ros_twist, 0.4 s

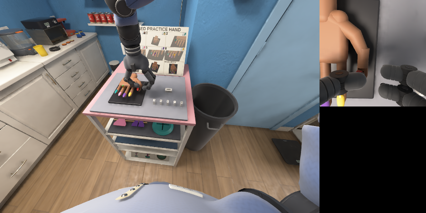R 588 113 78, 3 -4 -100, -9 -100 4, 18, tips 0 -21 158, 15 20 160, -15 19 160. Camera 134 1 431, 67 2 -74, 3 -100 0

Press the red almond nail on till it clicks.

twist: {linear: {x: 0.000, y: -0.004, z: 0.000}, angular: {x: 0.00, y: 0.00, z: 0.00}}
gripper: {position: 0.018}
thumb: {thumb_x: 0.000, thumb_y: 0.000, thumb_z: 0.000}
index: {index_x: 0.000, index_y: 0.000, index_z: 0.000}
middle: {middle_x: 0.000, middle_y: 0.000, middle_z: 0.000}
